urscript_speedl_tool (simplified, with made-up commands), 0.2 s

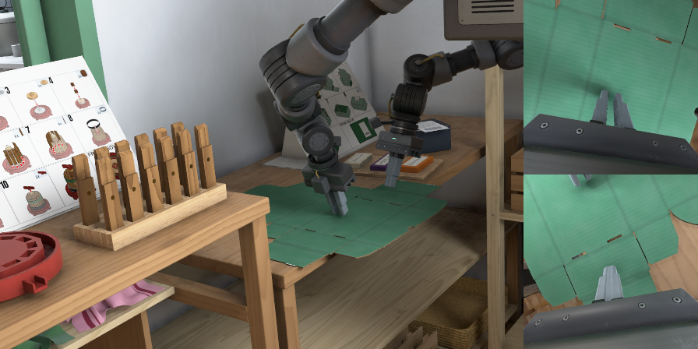R 264 565 1734, -32 92 -22, -59 0 81, 0. L 124 577 1610, 22 94 26, 77 0 -64, 12. Base. Camera 1331, -3 28 96, 100 10 0

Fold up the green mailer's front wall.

right: speedl(in_tool([0.043, -0.161, -0.019, -0.30, 0.48, 0.34]), a=5)
right: rq_move(254)
left: speedl(in_tool([-0.011, -0.061, 0.026, -0.03, 0.00, 0.10]), a=5)
left: rq_move(135)
set_base([0.000, 0.000, 0.00])
